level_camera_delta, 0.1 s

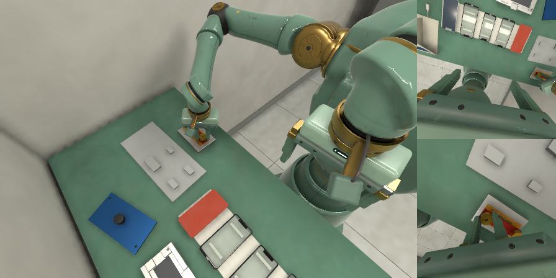R -48 604 432, 0 100 1, -100 0 6, 26. L 166 331 146, 0 100 0, -69 0 72, 110. Base. Camera 657, -4 82 57, 100 5 0

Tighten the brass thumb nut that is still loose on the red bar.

R500501499499559500489 L500500500 B500500500
